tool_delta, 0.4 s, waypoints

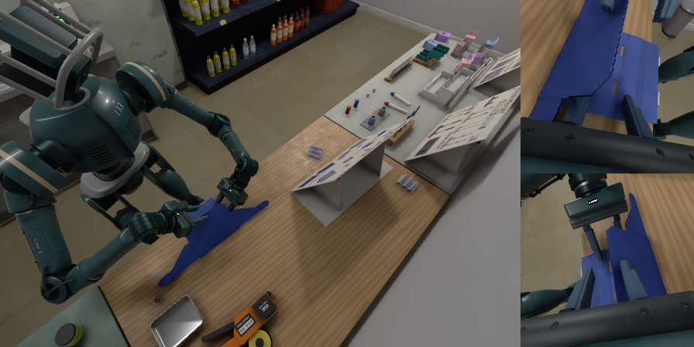R -218 764 364, 49 70 51, 66 8 -75, 40. L -164 848 412, -52 70 -49, -68 0 73, 46. Base. Camera 866, -1 82 57, 100 2 0

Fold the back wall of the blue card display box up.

R520570481502500499477 L492502507500498499500 B500500500
